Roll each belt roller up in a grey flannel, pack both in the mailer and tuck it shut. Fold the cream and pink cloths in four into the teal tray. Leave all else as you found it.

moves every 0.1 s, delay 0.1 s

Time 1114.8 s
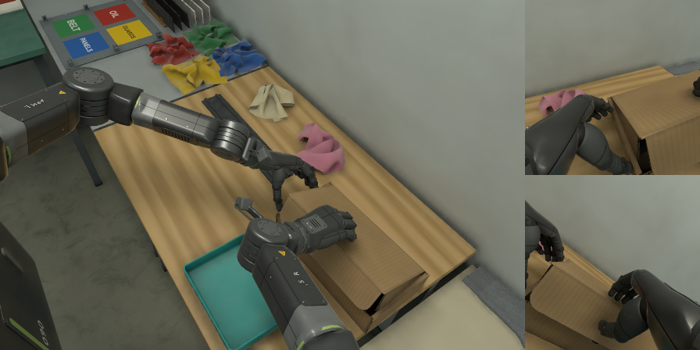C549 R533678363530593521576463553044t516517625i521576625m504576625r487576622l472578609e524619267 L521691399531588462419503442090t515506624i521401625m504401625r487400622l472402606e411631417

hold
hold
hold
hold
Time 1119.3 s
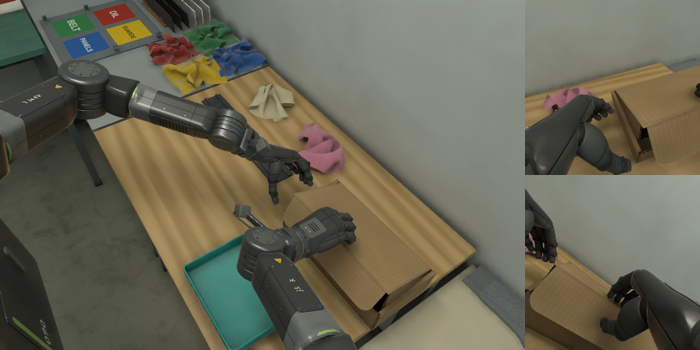C549 R535678363537589526573455551035t515522625i521571625m504571625r487568622l473568609e524621267 L518688401526588461419499442084t515503624i521404626m504403625r487403622l473404606e409628418

hold
hold
Rr500504500l500506500
Ri501500500
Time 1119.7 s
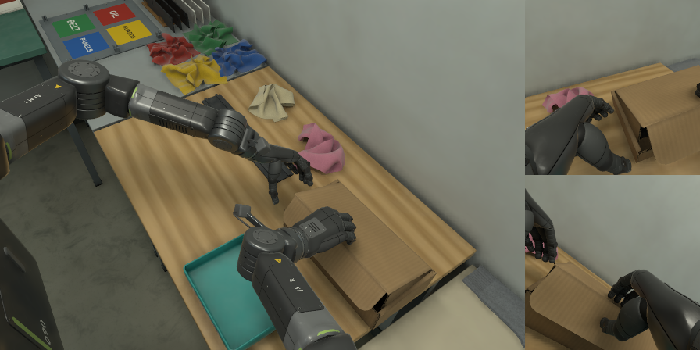C549 R535678363537589526573455551035t515521625i520571625m504571625r487568622l473568609e524621267 L518688401526588461419499442084t515503624i521404626m504403625r487403622l473404606e409628418

hold
hold
hold
hold
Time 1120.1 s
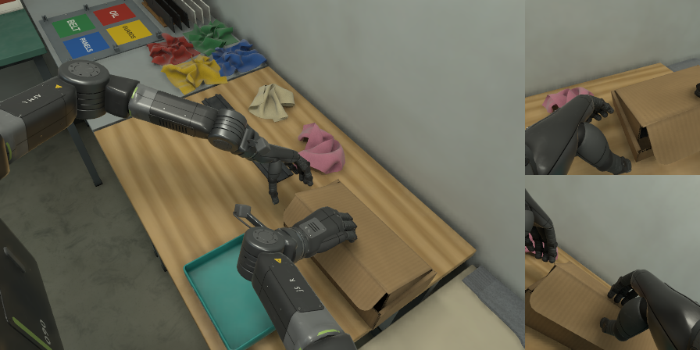C549 R535678363537589526573455551035t515521625i521571625m504571625r487572622l473574609e524621267 L518688401526588461419499442084t515503624i521404626m504403625r487403622l473404606e409628418

hold
hold
hold
R499499500 L499498501501500500500
R498499501500501499500 L500498502t500501500
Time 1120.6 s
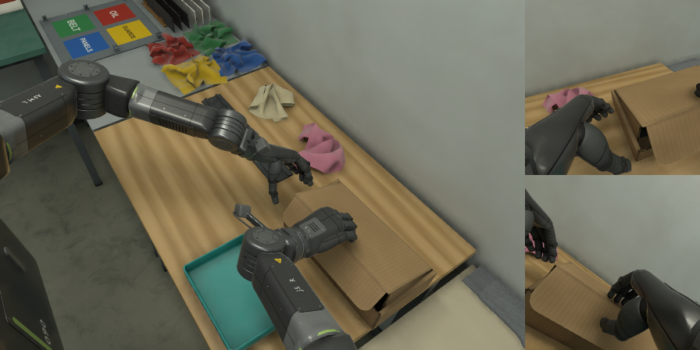C549 R535678363537589526573455551035t515522625i521571625m504571625r487572622l473574609e523621267 L518688401526588461419499442084t515503624i521404626m504403625r487403622l473404606e409628418

R496500502 L500497504502501501500
R495500503 L501497505i500499500r500499500
R494499504501501500500t501501500i500499500r500499500l500494500 L501497506502501501500
R494499505 L500498506502501501500m500499500l499498499
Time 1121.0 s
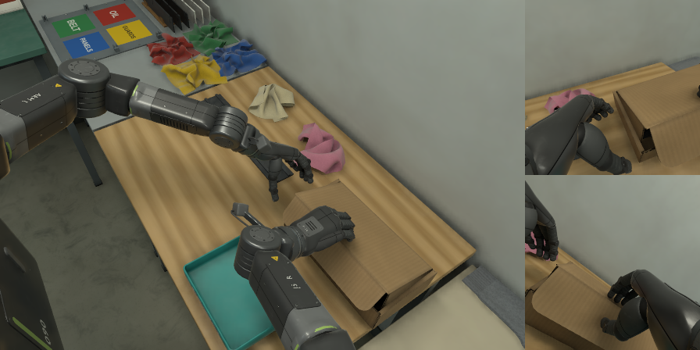C549 R533678364538589526573454551035t514522624i521572625m504571625r487572622l473574609e523622269 L518688404525589463418499443086t515504624i521403626m504403625r487402622l473404606e409627418

R494499505500501500500 L500497506503500502500
R494499504 L501497507503500502500
R494500504500501500500 L501496507502501501500
R494500504e497499510 L501497506502501501500t500501500i500499500l500497499
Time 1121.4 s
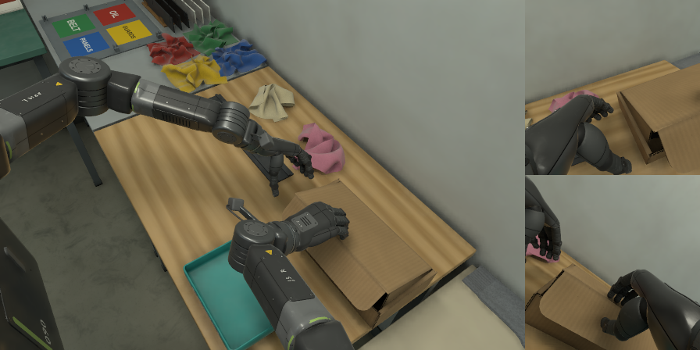C549 R531678367538589525574454550034t514522624i521571625m504571625r487571622l473568609e522622272 L518687407522591466418499443086t515504624i521403626m504402625r487402622l472404607e410626418

R494500504500501500500 L501497506502501501500
R495499503 L501497504502501501500r500499500
R497499502 L500498503502500501500
R497499501 L500498502
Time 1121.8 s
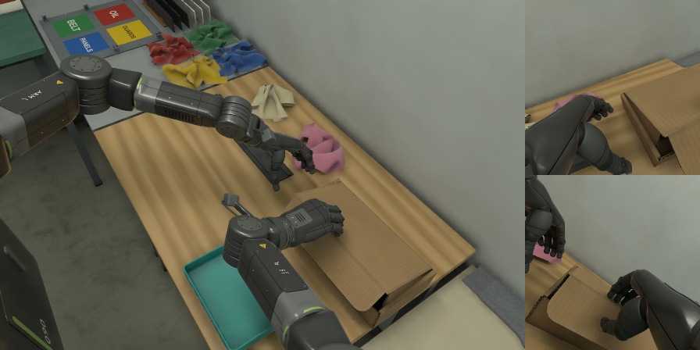C549 R529678368539589525574454549034t514522624i521571625m504572625r487571622l473568609e521622275 L519686410521592468417499445088t515505624i521401626m504402625r487402622l472402605e411625418

hold
hold
hold
hold
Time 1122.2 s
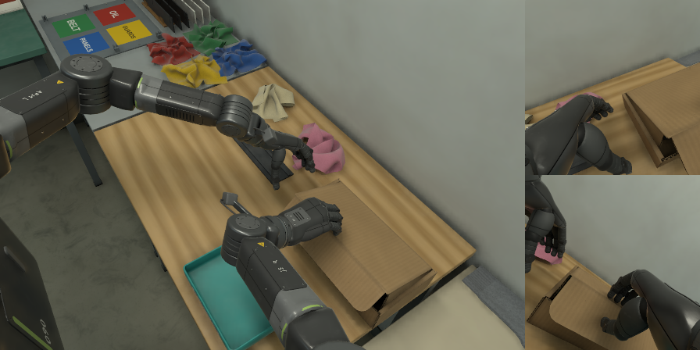C549 R529678369539589525574454549034t514522624i521571625m504572625r487571622l473568609e521622275 L519686410521593469417499444088t515505624i521401626m504402625r487401622l472401605e411625418

L499499499
hold
hold
hold
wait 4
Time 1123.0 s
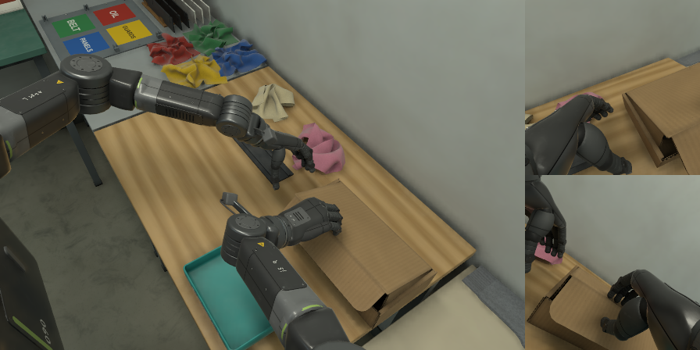C549 R529678369539589525574454549034t514522624i521571625m504572625r487571622l473568609e521622275 L519686411521593469417499444088t515505624i521401626m504402625r487401622l472401605e411625418

hold
hold
hold
hold
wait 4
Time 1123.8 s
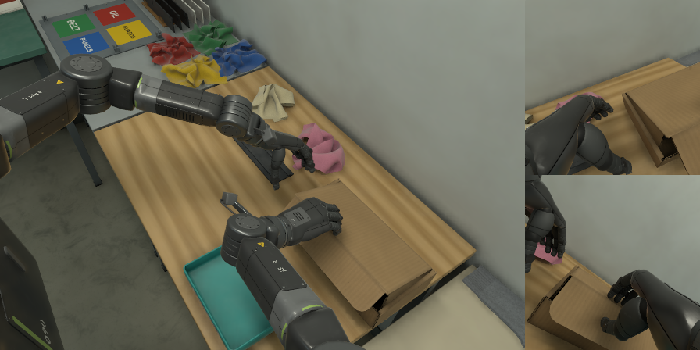C549 R529678369539589525574454549034t514522624i521571625m504572625r487571622l473568609e521622275 L519686411521593469417499444088t515505624i521401626m504402625r487401622l472401605e411625418

hold
hold
hold
hold
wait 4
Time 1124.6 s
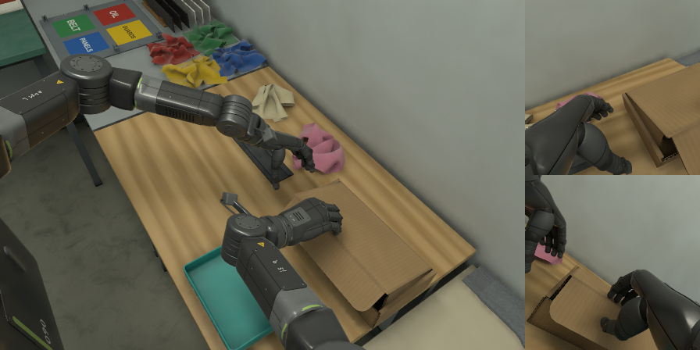C549 R529678369539589525574454549034t514522624i521571625m504572625r487571622l473568609e521622275 L519686410521593469417499444088t515505624i521401626m504402625r487401622l472401605e411625418

hold
hold
hold
hold
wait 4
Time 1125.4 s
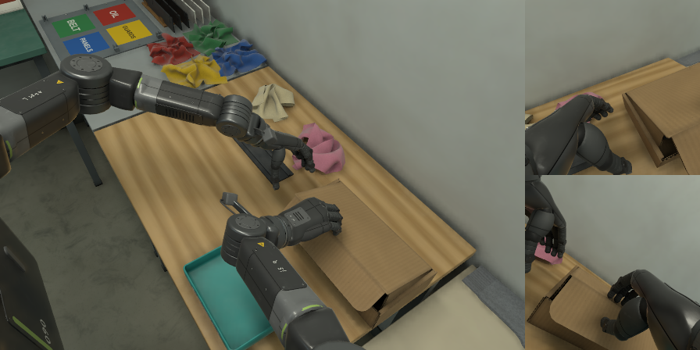C549 R529678369539589525574454549034t514522624i521571625m504572625r487571622l473568609e521622275 L519686410521593469417499444088t515505624i521401626m504402625r487401622l472401605e411625418

hold
R500499500499501502500 L501498498
R499498500498501504500t501499500i500501500m501500500r500501500l500503500 L503497496499500500500
R499497501498501505500t501496500i500504500m500504500r500504500l500508500 L504496495498499499500
R500497501497501506500t501497500i500503500m500502500r500503500 L505495494498499498500
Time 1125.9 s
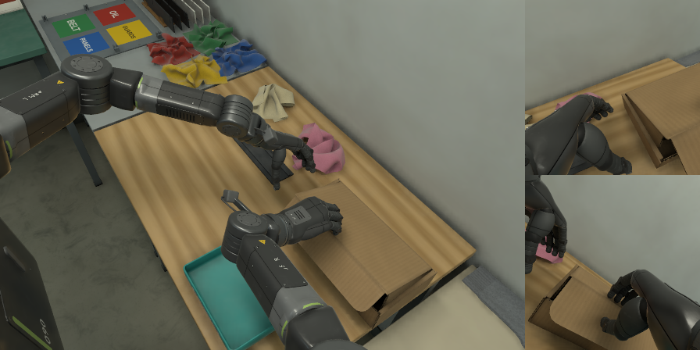C549 R528678369536591523576458549035t515522624i521572625m504572625r487572622l473570609e521622275 L520686410521592468417499444088t515505624i521401626m504402625r487401622l472401605e412625418

R501497501496501506500t500493500i500506500m500507500r500506500l500510500 L506496493498499498500
R500496501496500506500t500498500i500502500m500503500r500502500l500504500 L506496492498498499500e506498498
R499497501496500506500t500494500i500506500m500508500r500506500l500507500 L506497492498498499500
R499496502497500506500t500498500i500502500m500502500r500502500l500502500 L506497492498499498500
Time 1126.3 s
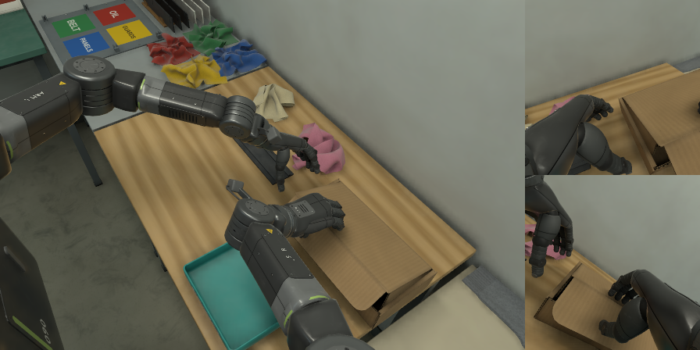C549 R528677370528595517580467550046t515517625i521577625m504578625r487577622l473579610e521620276 L522685407523591465418499442088t515505624i521401626m504402625r487401622l472401605e414625417

R499496503497500506500t500495500i500506500m500504500r500506500l500505500 L506498493498499498500
R498496503497500505500t500498500i500503500m500501500r500502500l500502500 L506499493498498498500
R498495504498500504500t500495500i500506500m500503500r500505500l500504500 L507501492498498498500
R498495504498500504500t500497500i500502500r500502500e498493507 L507502492498498498500
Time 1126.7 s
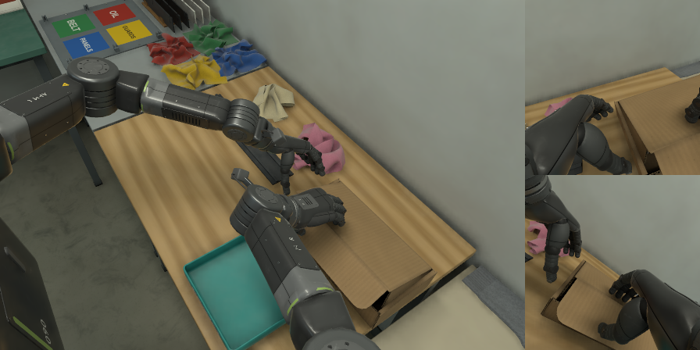C549 R528676371520597513582476551055t515513625i521582625m504582625r487582622l473584610e521618278 L525685405527589463420499440088t515505624i521401626m504402625r487401622l472401605e416626416

R498495504498500503500t500496500i500503500m500504500r500504500l500503500 L505503493498498499500
R498496504498500502500 L504503494499499499500
R497497504499500502500t500498500m501503500l500501500 L503503495
R498496504r500501500l500501500 L502503495
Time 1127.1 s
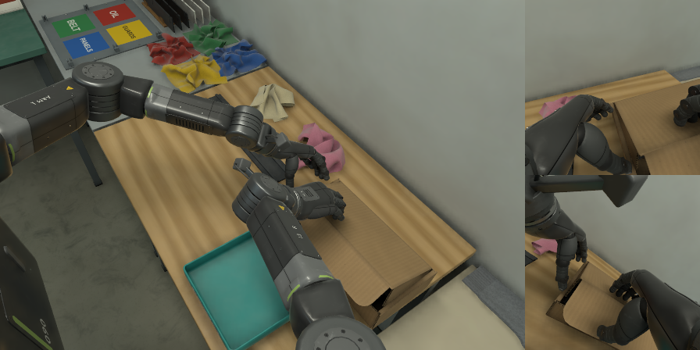C549 R527675374516598510583481552063t515509625i521586625m504587625r487586622l472588610e520616281 L528686402529588462421499439088t515505624i521401626m504402625r487401622l472401605e417628415

R498497504t500499500m500499500 L501504496
R498497503500500500500t500499500m500499500r500501500 L500504497
R499498502 L500503498
R500498502 L500503498
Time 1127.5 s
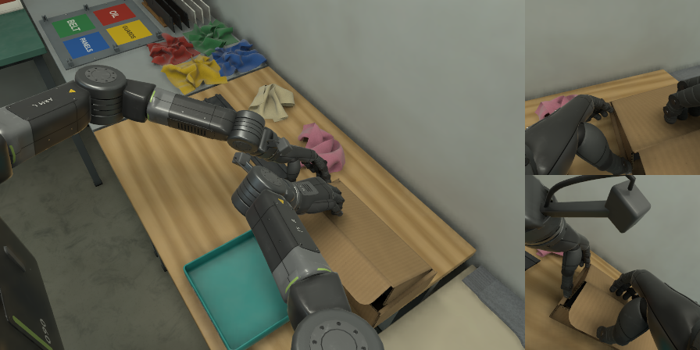C549 R526674375515598510584482552064t515508625i521586625m504587625r487587622l472588609e519616282 L528688401529588461421499439088t515505624i521401626m504402625r487401622l472401605e418629414

hold
Lt501500500
hold
hold
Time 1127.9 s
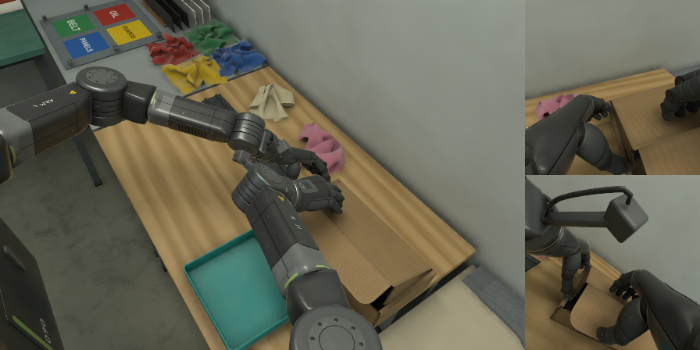C549 R526674376515598510584482552064t515507625i521586625m504587625r487587622l472588609e519616283 L529689401529588461421499439088t515505624i521401626m504402625r487401622l472401605e418629414

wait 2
R500499497
Rt501500500
L500499498
hold
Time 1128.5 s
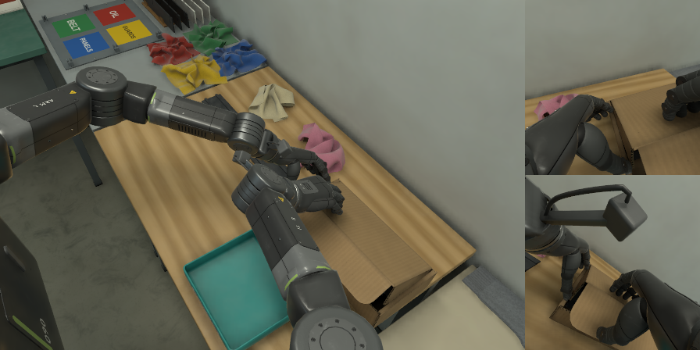C549 R526674376515598510583482552064t515507625i521586625m504587625r487587622l472588609e519616282 L529689401529588462421499439088t515505624i521401626m504402625r487401622l472401605e418629414

hold
hold
Lt501500501
hold
hold
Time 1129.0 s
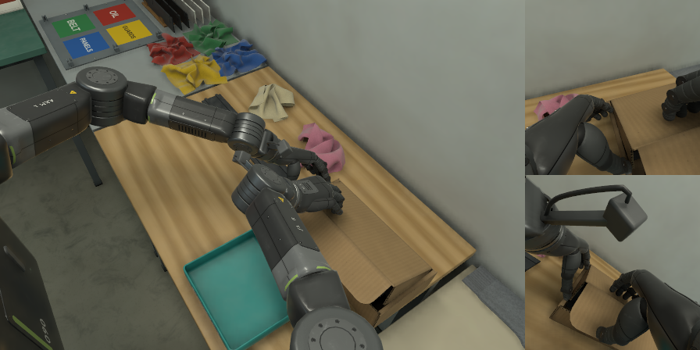C549 R526674376515598510583482552064t515507625i521586625m504587625r487587622l472588609e519616282 L529689401529588461421499439088t515505625i521401626m504402625r487401622l472401605e418629414

Lt501501500i500499500l500499500
Lt500497500i500502500m500501500
Lt500492501i500504501m500502500
Lt500487502i500507501m500504500
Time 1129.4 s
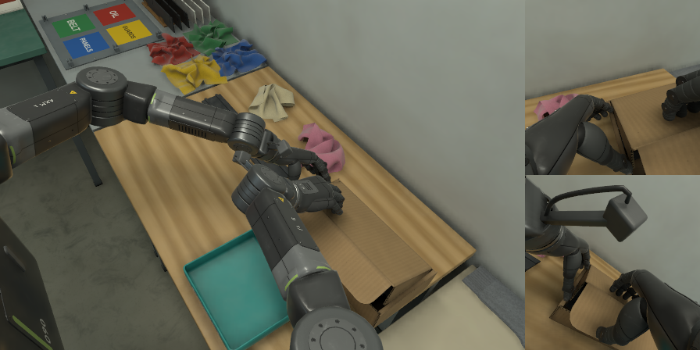C549 R526674376515598510584482552064t515507625i521586625m504587625r487587622l472588609e519616282 L529689401529588461421499439087t515505625i521402626m504403625r487401622l473402606e418629414

Lm500503500
Lt500493501i500503500m500501500
Lt500499500i500499500m500499500
Lt500502499m500498500
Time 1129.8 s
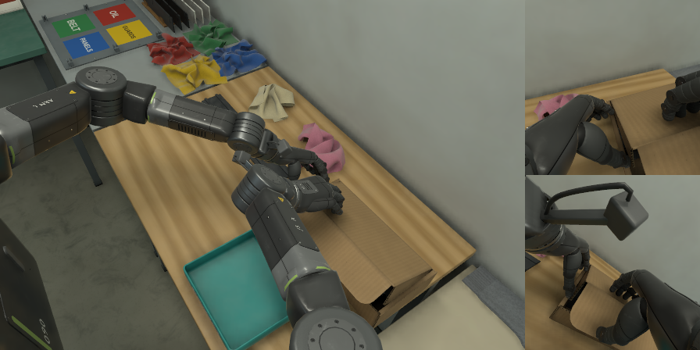C549 R526674376515598510583482552064t515507625i521586625m504587625r487587622l472588609e519616282 L528689401529588461421499439076t516498626i521408626m504406625r487401622l473402606e418629414

Lt499503499i500497499m500498500
Lt499503499m500498500
Lt499504499i500497499
Rt499500500m499500500
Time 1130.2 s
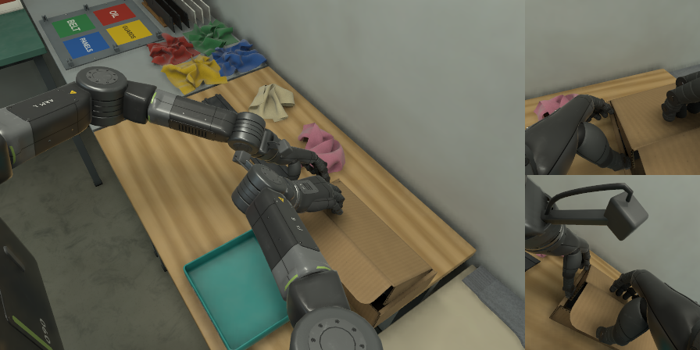C549 R526674376515598510584482552064t515507625i521586625m504587625r487587622l472588609e519616282 L529689401529588461421499439081t516500625i521405626m504403625r487401622l473402606e418629414

Lm500499500
hold
hold
Lt500502500
Li500499500
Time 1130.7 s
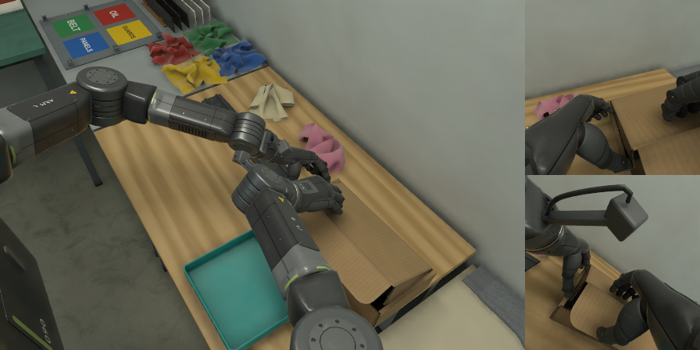C549 R526674376515598510584482552064t515507625i521586625m503587625r487587622l472588609e519616282 L529689401529588461421499439085t516502625i521403625m504402625r487401622l473402606e418629414

hold
Rt500500499m501500500 Lt499503499m500499500
hold
Lt499504499
Lt499503499
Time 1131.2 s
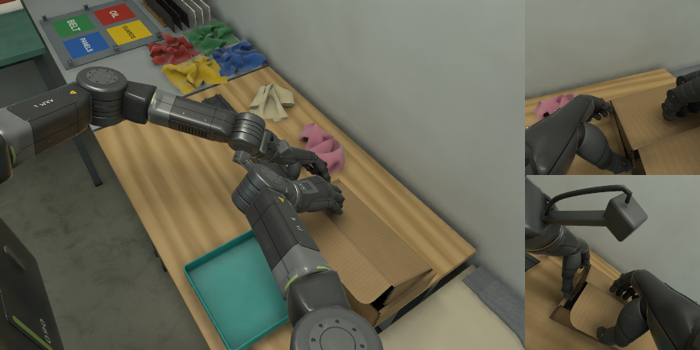C549 R526674376515598510584482552064t515507624i521586625m504587625r487587622l472588609e519616282 L529689401529588461421499439088t515505624i521402625m504402625r487401622l473402606e418629414

Rt500500501
Ri499500500
hold
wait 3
Ri501500500
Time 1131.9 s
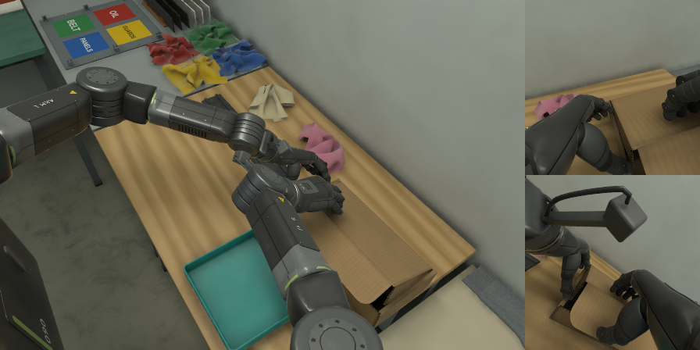C549 R526674376515598510584482552064t515507625i521586625m504587625r487587622l472588609e519616282 L529689401529588461421499439089t515506624i521402625m504402625r487401622l473402606e418629414

hold
Lt500500501
hold
Lt500499500
Rt501500499
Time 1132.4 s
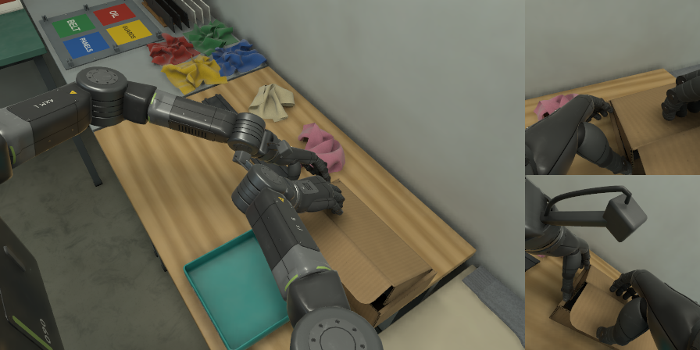C549 R526674376515598510584482552064t515507625i521586625m504587625r487587622l472588609e519616282 L529689401529588461421499439089t514506625i521402625m504402625r487401622l473402606e418629414

L500500499
Lt501499500
Lt501498500
Rt500500501m499499500
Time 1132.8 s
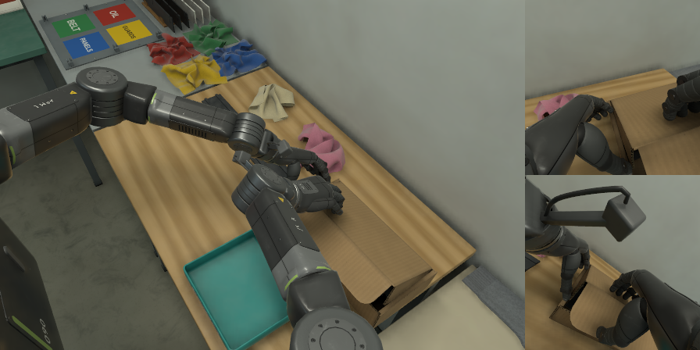C549 R526674376515598510584482552065t516507624i521587625m504587625r487587622l472588609e519616282 L529689401529588461421499439089t515506624i521402625m504402625r487401622l473402606e418629414

hold
Lt501497501
hold
Rt499500500 L500500498
L500502498t501497501
L500504498t501496501
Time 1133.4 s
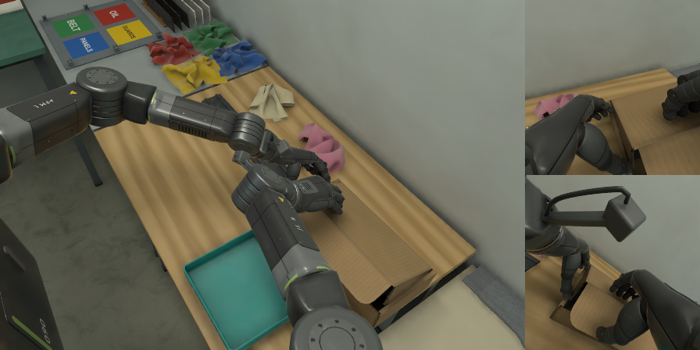C549 R526674376515598510583482552064t515507625i521587625m503587625r487587622l472588609e519616282 L529689401529588461421499439089t515506624i521402625m504402625r487401622l473402606e418629414

L500506498
Rm501499501 L500506498500499500500
L500507497t499495501
Rm501499500 L500507497
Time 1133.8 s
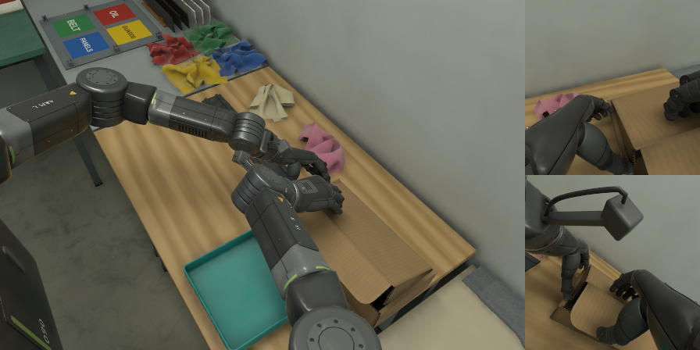C549 R526674376515598510583482552064t515507625i521587625m504587626r487587622l472588609e519616282 L529690402528587460421498439090t516507624i521402625m504402625r487401622l473402606e419630414

Lt499494501
L500508497
Lt498494501
Lt498493501
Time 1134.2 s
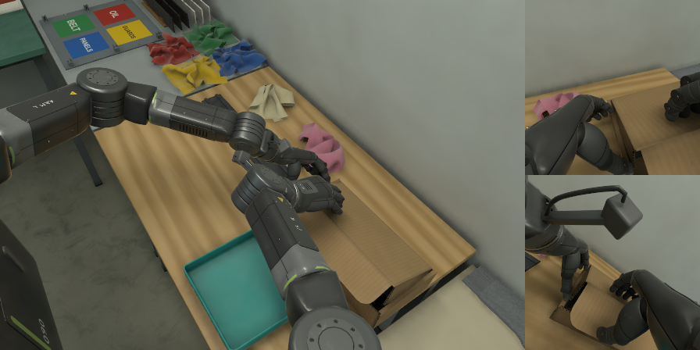C549 R526674376515598510583482552064t515507625i521587625m504587625r487587622l472588609e519616282 L529690402528587460421498439090t516507624i521402625m504402625r487401622l473402606e419630414

hold
Lt497492501
hold
Li501500500
Rm499499500 Lt497491501
Lt496491501
hold
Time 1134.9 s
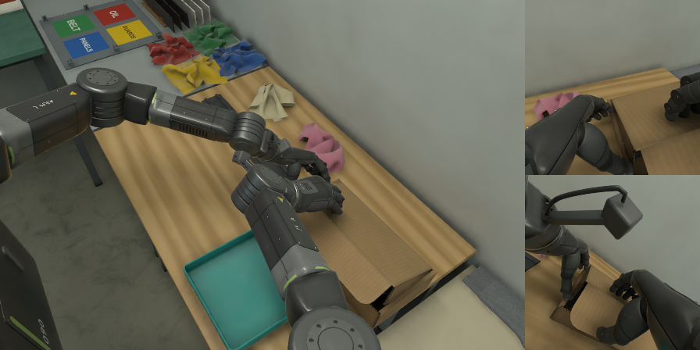C549 R526674376515598510583482552064t515507625i521587625m504587625r487587622l472588609e519616282 L529690402528587460421497439090t516506624i521402625m504402625r487401622l473402606e419630414

L500508497
R500501498501500498500 Lt496490502
R500502498503500496500
R500504498503500495500
R500504498503500494500 Lt496490501
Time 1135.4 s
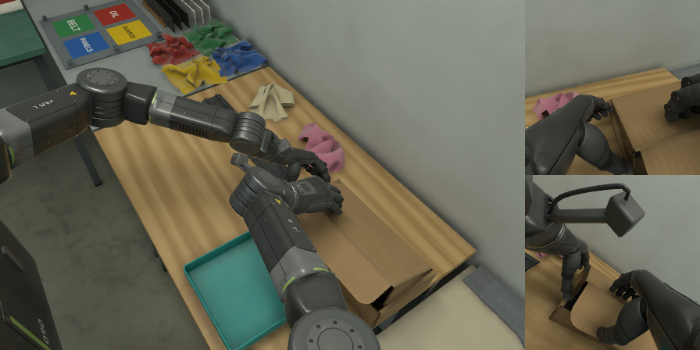C549 R526675376519597512583477552064t515507625i521587625m504586625r487587622l472588609e519617282 L529690401528587460421497439089t516506624i522402625m504402625r487401622l473402606e419630413

R499504499504500494500t500499500l500502499 Lt496490501i499500500
R500504499504500494500t500500499m501500500l500500499
R501503499504500495500t500499500l500502499 Lt496489501
R501502499503500495500t500503500i500498500m500499500r500499500l499501499 Lt496489501
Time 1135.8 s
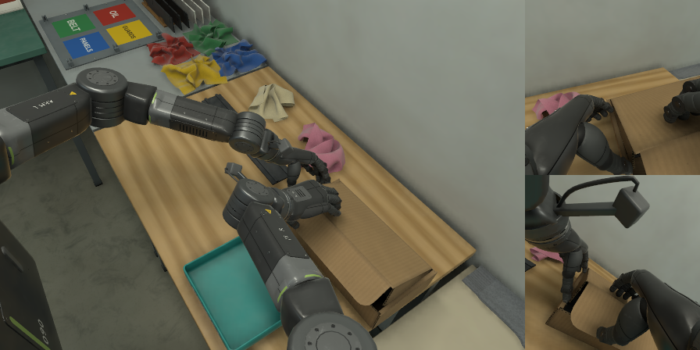C549 R526676376527595517580468550064t515507624i521587625m504586625r487587622l473586610e519620282 L529690401528587460421497439089t515505624i521401625m504402625r487401622l473402606e419630413

R501502499503500495500t501508500i499495500m500497500l499502499
R502502500503500495500e499501502
R503502500503500495500t500501500i499500500m500500499l499504499
R503502501503500495500i500501500m500501500r500499500l499503499 Lt496489501
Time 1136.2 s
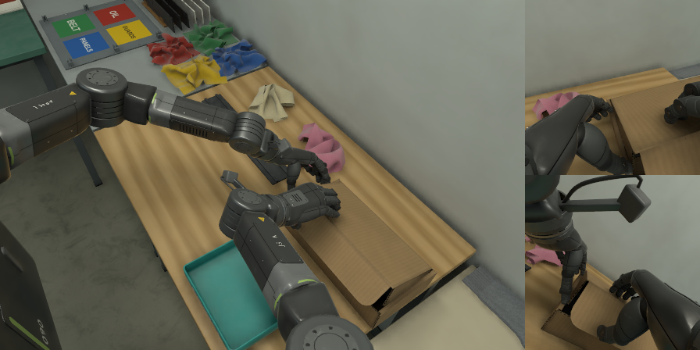C549 R527677376534592521578460549058t515510624i521583625m504584625r487586622l473585610e518621282 L528690401528587460421497439089t515505624i521401625m504402625r487401622l473402606e419630413

R502502500503500495500m500501500r500498500l500497500
R502502500504500495500i501500500m500499500l500499499
R503502500504500495500m500499500r500499500l500502499
R503503500503500495500t500503500i500499500r500499500l500502499
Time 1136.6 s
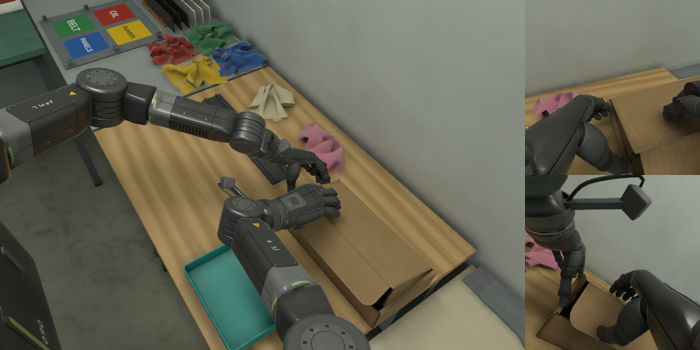C549 R527678377540588525575453547061t515508624i521584625m504584625r487584622l473584610e518623282 L528690401528587460421497439089t515505624i521401625m504402625r487401622l473402606e419630413

R503503500503500495500t500508500i500497500m500499500 Lt495489502
R503503501503500496500t500513500i500494500m500498500l500498500
R503502501503500496500t501514499i500494500m500497500r500499500
R504501500503500496500t501508500i500497500r500494500l500494500
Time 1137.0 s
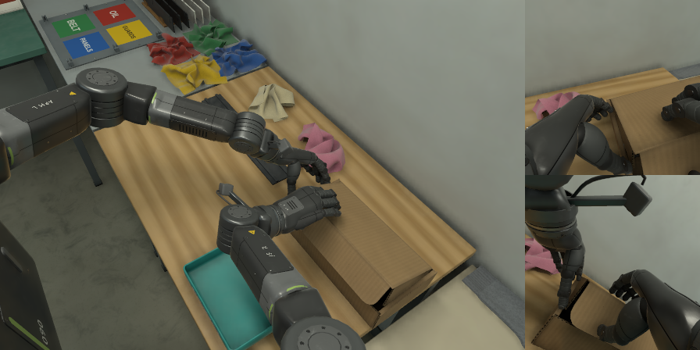C549 R528679377545584529571446545055t515513624i521581626m504583625r487584622l473585609e517625283 L528690401528587460421497439088t515505625i521401625m504402625r487401622l473402606e419630413

R504501500503500496500t500499500i500501500m500499500r500498500l500499500
R504502500502500496500t500497500 Lt496489501
R504502500502501496500t500499500i500501500m500499500l500502500
R503502500502501497500
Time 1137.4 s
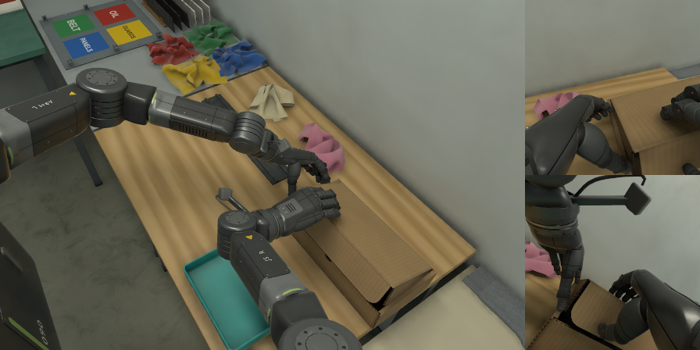C549 R529679378550581532568441543056t515511624i521581626m504582625r487581622l473584609e517627283 L528690401528587460421497439088t515505625i521401625m504402625r487401622l473402606e419630413

R503501500502500498500i500499500 Lt496489500
R503501500
R503501500500500499500t500503500e500497502 Lt496490500
hold
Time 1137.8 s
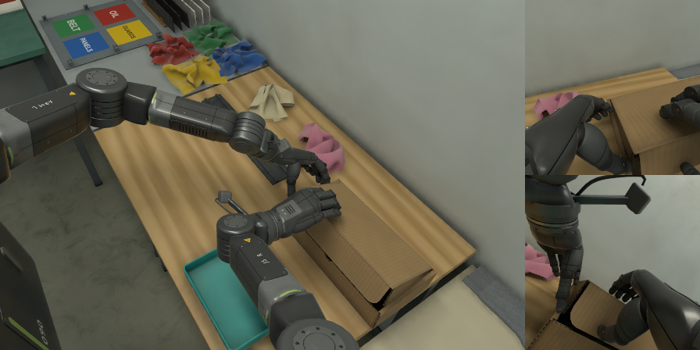C549 R529679378552579533567439542056t515510624i521581626m504581625r487581622l473584609e516627284 L528690401528587460421497439088t515505624i521401625m504402625r487401622l473402606e419630413

Rt500504500
hold
Rt500505500 Lt496489502i501501500
hold
Rt500505500
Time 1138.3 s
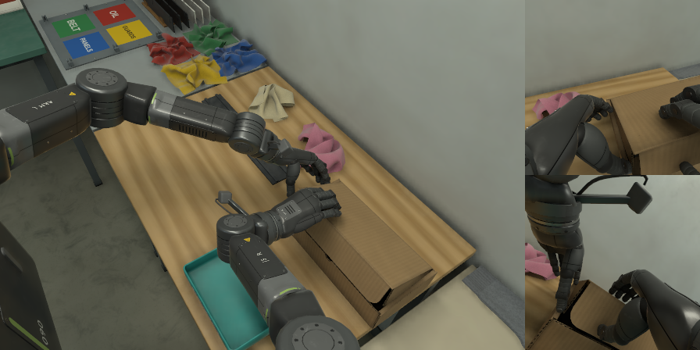C549 R529679378552579533567439542055t515511624i521581626m504581625r487581622l473584609e516627284 L528690401528587460421497439088t515505624i521402625m504402625r487401622l473402606e419630414

Rt500505500
Rt500505500
Rt500506500
hold
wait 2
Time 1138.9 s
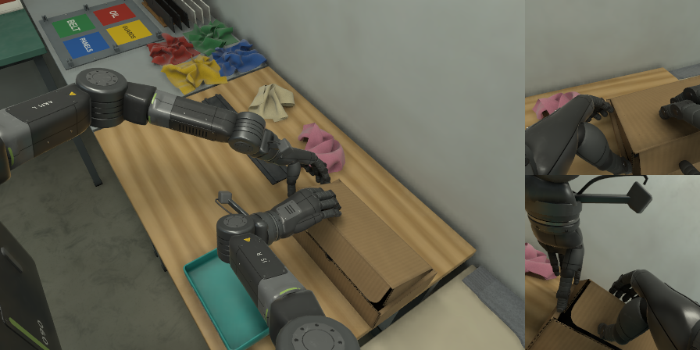C549 R529679378552579533567439542053t515513625i521581626m504581625r487581622l473584609e516627284 L528690401528587460421497439088t515505624i521402625m504402625r487401622l473402606e419630414

hold
hold
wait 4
Rt500505499
hold
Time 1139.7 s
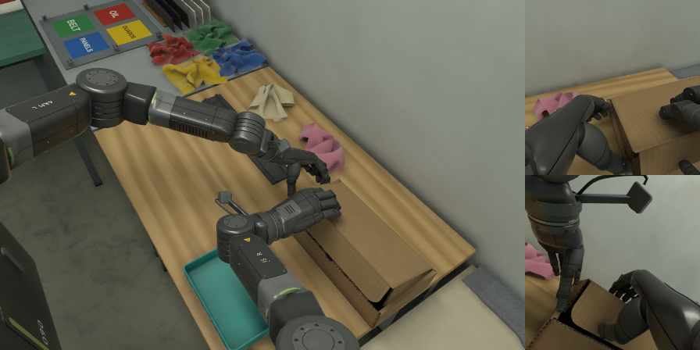C549 R529679378552579533567439542053t515513624i521581626m504581625r487581622l473584609e516627284 L528690401528587460421497439088t515505624i521402625m504402625r487401622l473402606e419630414

Lt496490501
Rt500504500
hold
Rt500503500
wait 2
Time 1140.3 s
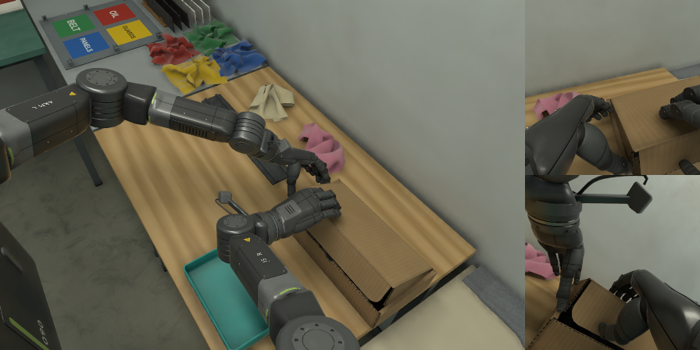C549 R529679378552579533567439542052t515514624i521581626m504581625r487581622l473584609e516627284 L528690401528587460421497439088t515505624i522402625m504402625r487401622l473402606e419630414

Rt500503500
hold
hold
Rt500502501
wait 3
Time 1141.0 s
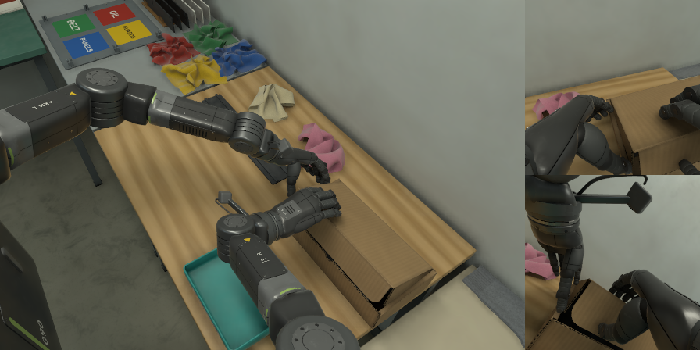C549 R529679378552579533567438542053t515513625i521581626m504581625r487581622l473584609e516627284 L528690401528587460421497439088t515505624i522402625m504402625r487401622l473402606e419630414

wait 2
Rt500503499
Lt496491501
hold
Rt500502500
hold
Li499500500
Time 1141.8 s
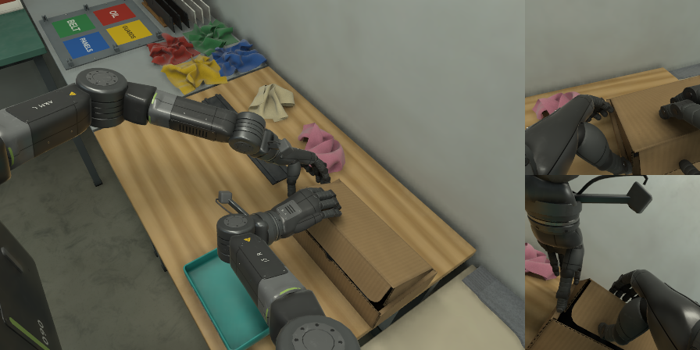C549 R529679378552579533567438542053t515513624i521581626m504581625r487581622l473584609e516627284 L528690401528587460421497439088t515505624i521402625m504402625r487401622l473402606e419630414

hold
hold
hold
hold
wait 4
